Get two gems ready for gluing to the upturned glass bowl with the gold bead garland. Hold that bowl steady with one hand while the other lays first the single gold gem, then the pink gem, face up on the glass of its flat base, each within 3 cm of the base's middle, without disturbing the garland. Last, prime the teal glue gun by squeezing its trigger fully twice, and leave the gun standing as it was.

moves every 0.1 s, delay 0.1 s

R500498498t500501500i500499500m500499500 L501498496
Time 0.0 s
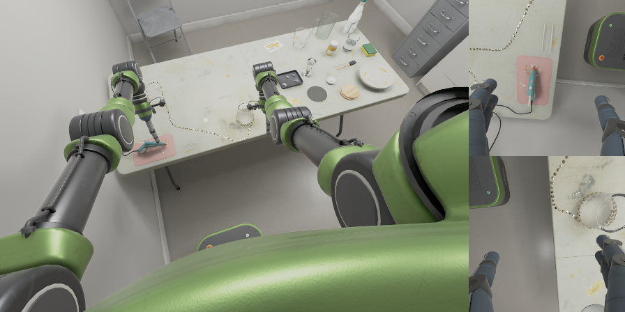C566 R530712398500600500468500595126t500425646i512574647m488574647e536626334 L410692376500600500532500405126t500575645i512426647m488426647e423604314

R500499499501502500500t500509500i500491500m500491500 L502500496501499499500
R501499500503504501500t500512500i500488500m500488500 L504504495502499497500
R502498502506509502500t500511500i500489500m500489500 L507513494505497494500
R504497504509514503500t500510499i500490499m500490499 L511523493507495491500
R504496506510518503500t500511500i500489500m500489500 L515530492510493488500
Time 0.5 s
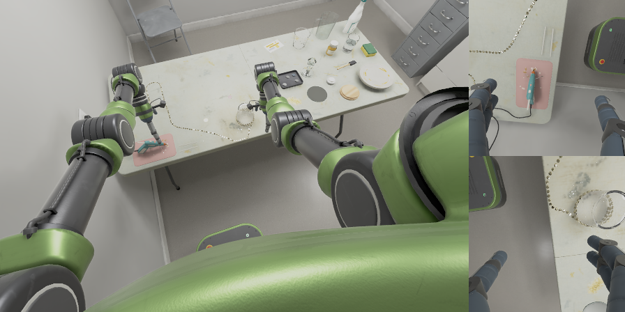C566 R531712399499600504474496597106t500438646i512561647m488561647e537628332 L412695376504600503533501406126t500575645i512426647m488426647e422607312

R505497507511520503500t500511500i500489500m500489500 L517533491511492486500
R505497508510521504500t500512500i500488500m500488500 L518533491512491485500
R504497509510522504500t500511500i500489500m500489500 L518532491513490485500
R504497509509522504500t500511500i500489500m500489500 L518529492513489485500
R504497509508522504500t500511500i500488500m500488500 L518526491513489485500
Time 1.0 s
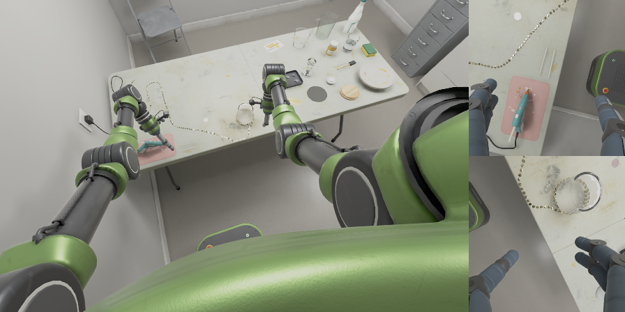C566 R532711404498598520507480598069t500456646i512543647m488543647e541635325 L420710374524595522547509412126t500575645i512426647m488426647e422624299

R504498508508522505500t500512500i500488500m500488500 L516522491513488485500
R504498508507522505500t500512500i500488500m500488500 L515519490513488486500
R504498507506522505500t500512500i500488500m500488500 L514516490513487486500
R504497508506522506500t500513500i500487500m500487500 L513513490513487486500
R503497508505522506500t500513500i500487500m500487500 L512510489513487486500
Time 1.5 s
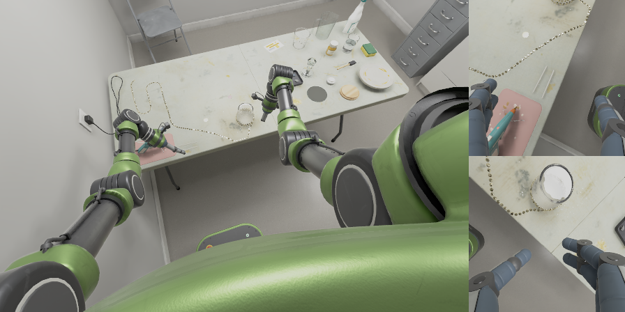C566 R534710408499595530539473588034t500474646i512525647m488525647e544638321 L427718371536583544564512424126t500575645i512426647m488426647e423637284

R504498508505522506500t500505499i500496499m500496499 L510507488513486487500
R504498508504522506500t500515494i500488496m500488496 L509504487513486487500
R504498508503523507500t500505499i500496499m500496499 L507501486512485488500
R503497509503523507500t500514495i500489497m500489497 L505499486512485488500
R503497508502523508500t500497503i500501502m500501502 L504497485512484488500
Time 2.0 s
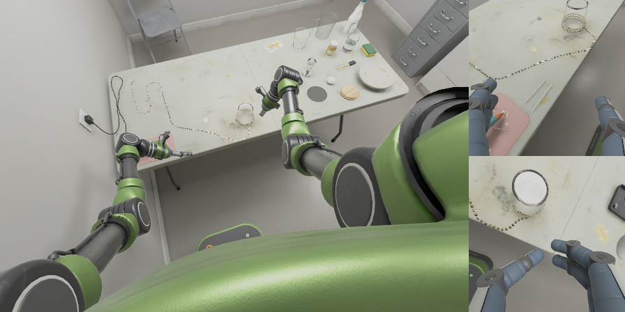C566 R535709412501594535565473571009t500488643i512514645m488514645e546639319 L430719367538568563579512439126t500575645i512426647m488426647e425645271

R504497508502523508500t500505499i500496499m500496499 L503495484512484488500
R504498508501523508500t500493503i500504502m500504502 L501492482511484488500
R504498508501522508500 L499490482510484488500
R503498508500522509500 L498489482510485489500
R504498508500522509500 L498490484508487491500
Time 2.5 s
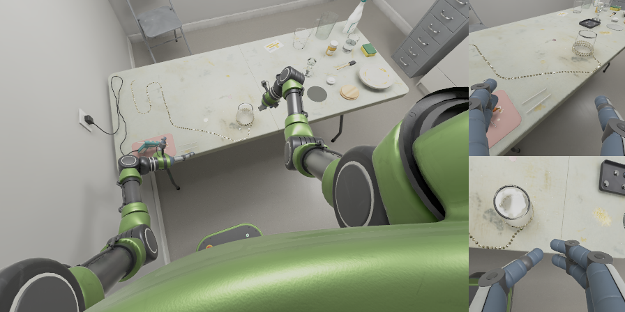C566 R537709416502593536587481546011t500486645i512514646m488514646e548639319 L431717362532551580592505460126t500575645i512426647m488426647e431651254

R504498508499522510500 L498493487507490493500
R504497508499521510500 L498495492504493496500
R503497508499521510500
R503497508499521510500
R504498508499521510500 L500499499
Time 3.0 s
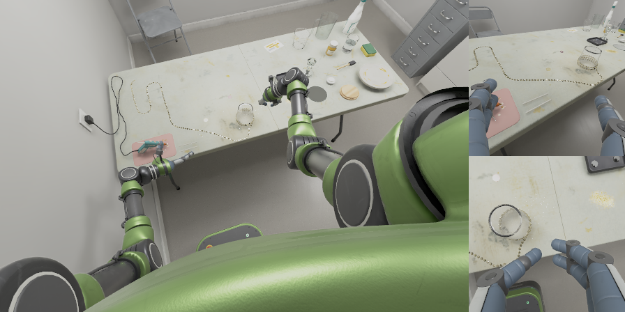C565 R538708420500594534598494517013t500484645i512514646m488514646e549639319 L430714358525543587596500472126t500575645i512426647m488426647e434653245

R504498508498521511500
R504498508498520512500
R504497508497520512500
R504497507497520512500
R504497507497520512500
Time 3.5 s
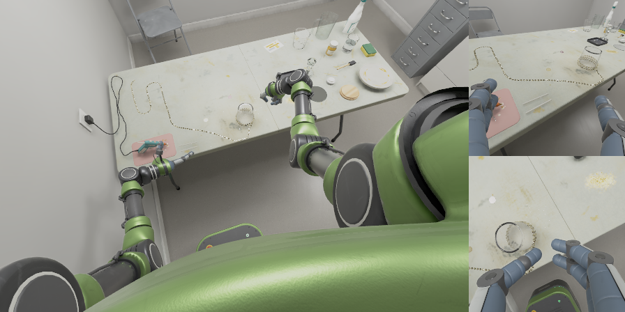C566 R540708424493595531598512484013t500484645i512514646m488514646e552639320 L430714358525543587596500472126t500575645i512426647m488426647e435653245

R504498507497520513500
R503497508497519513500
R504497507497519514500
R504498507497519514500
R504498507497519514500
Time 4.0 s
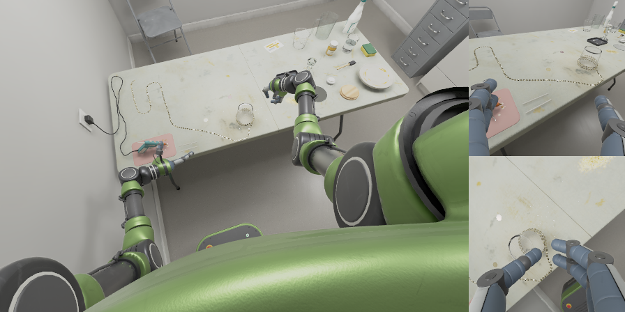C566 R541707427485594529587527459013t500484645i512514646m488514646e553638320 L430714358525543587596500472126t500575645i512426647m488426647e435653245

R504498507497518514500
R504498507497518514500
R504498506497516513500
R503498504498512511500
R502498502499508507500
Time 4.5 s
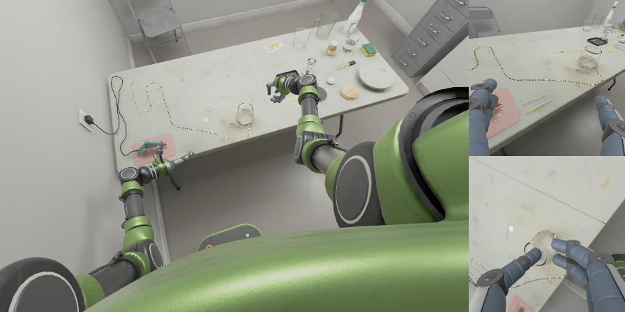C566 R543707430474592530567540438013t500484645i512514646m488514646e555637321 L430714358525543587596500472126t500575645i512426647m488426647e435653245

hold
hold
hold
hold
R499499499
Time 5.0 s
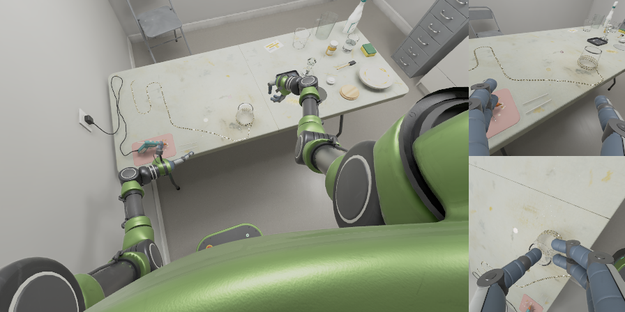C566 R543707431471591531562542434013t500484645i512514646m488514646e555637321 L430714358525543587596500472126t500575645i512426647m488426647e435653245

R499498498 L500499498
hold
hold
R499498498
hold
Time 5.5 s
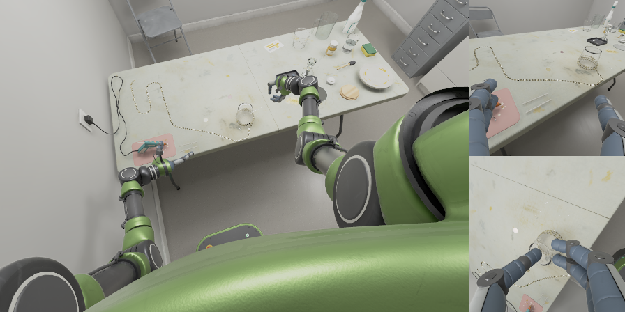C566 R543706431471591531562542434013t500484645i512514646m488514646e555638321 L430714358525543587596500472126t500575645i512426647m488426647e435653244

hold
hold
hold
hold
hold
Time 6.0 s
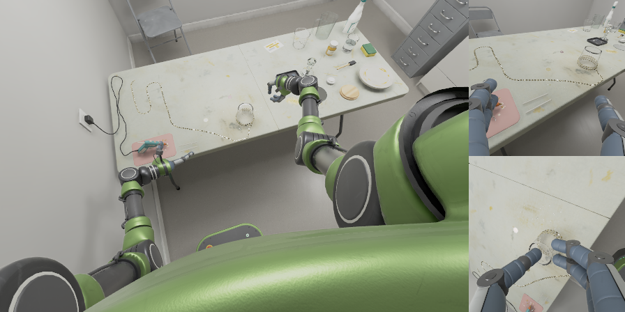C566 R543706431471591531562542434013t500484645i512514646m488514646e555638320 L430714358525543587596500472126t500575645i512426647m488426647e435653244

Re500503500 Le500503500
hold
Re499509499 L500499498e501508498
Re499510499 Le501510498
Re499513498 Le501512497
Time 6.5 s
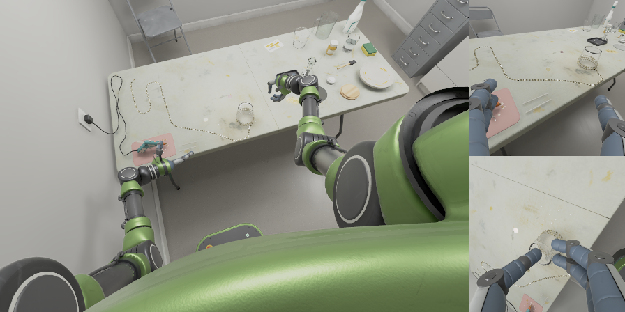C566 R543705431471591531562542434013t500484645i512514646m488514646e555638320 L430713358525543587596500472126t500575645i512426647m488426647e435654244

R500497499e499513498 L499498499e501512498
Re499514498 Le501513498
Re499516498 Le501515497
Re499517498 Le502517497
Re499519498 Le502518496
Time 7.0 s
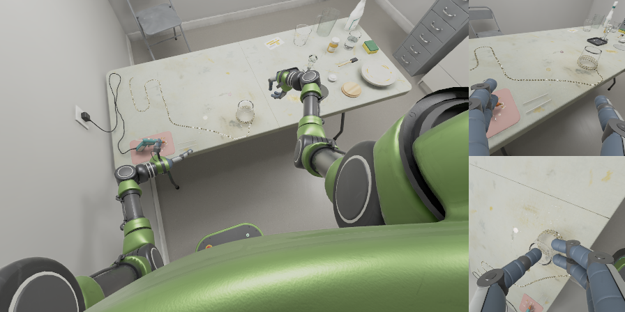C566 R549699425471591531562542434013t500484645i512514646m488514646e560638312 L435706352526543587596500471126t500575645i512426647m488426647e441653236

Re499520498 Le502519496
Re499521499 Le502520497
Re499522499 Le502521497
Re500523499 Le502522497
Re500524500 L500499499e501524497
